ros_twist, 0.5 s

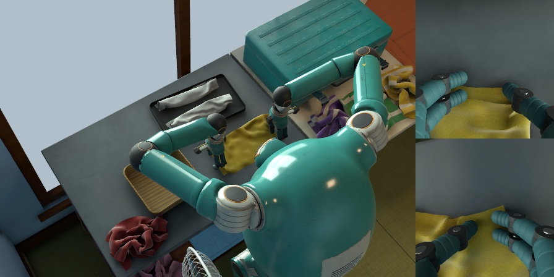R 341 -185 798, -2 1 -100, -100 9 2, 16, tips 0 -17 146, 12 16 146, -12 16 147. L 371 72 797, 0 0 -100, 100 -8 0, 40, tips 0 29 146, 12 -28 147, -12 -28 146. Base. Camera -393 620 2466, 43 -29 -85, -53 -85 2

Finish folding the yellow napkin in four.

right_twist: {linear: {x: 0.000, y: 0.000, z: 0.000}, angular: {x: 0.00, y: 0.00, z: 0.00}}
right_gripper: {position: 0.017}
right_thumb: {thumb_x: 0.000, thumb_y: 0.000, thumb_z: 0.000}
right_index: {index_x: 0.000, index_y: 0.000, index_z: 0.000}
right_middle: {middle_x: 0.000, middle_y: 0.000, middle_z: 0.000}
left_twist: {linear: {x: 0.001, y: 0.007, z: -0.003}, angular: {x: 0.00, y: 0.00, z: 0.00}}
left_gripper: {position: 0.040}
left_thumb: {thumb_x: 0.000, thumb_y: 0.002, thumb_z: -0.001}
left_index: {index_x: 0.000, index_y: 0.000, index_z: 0.000}
left_middle: {middle_x: 0.000, middle_y: 0.001, middle_z: 0.002}
cmd_vel: {linear: {x: 0.000, y: 0.000}, angular: {z: 0.000}}
